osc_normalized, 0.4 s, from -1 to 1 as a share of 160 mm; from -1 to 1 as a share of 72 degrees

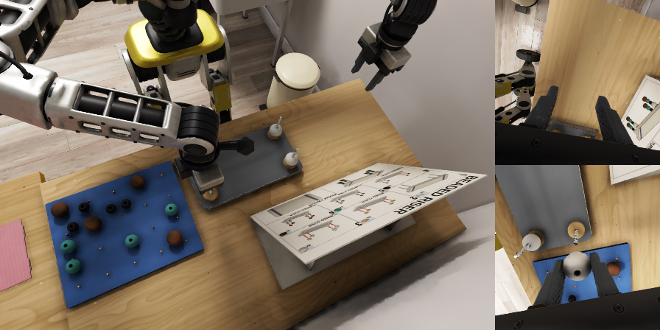R 465 -109 141, 0 0 -100, 100 0 0, 35. L 377 370 175, 0 0 -100, 100 4 0, 53. Base. Camera 682 -173 740, -32 26 -91, 42 90 11

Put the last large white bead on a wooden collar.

[0.005, 0.064, -0.033, 0.000, 0.000, 0.000, 0.47, 0.000, 0.000, 0.000, 0.000, 0.000, 0.000, 0.04, 0.000, 0.000, 0.000]
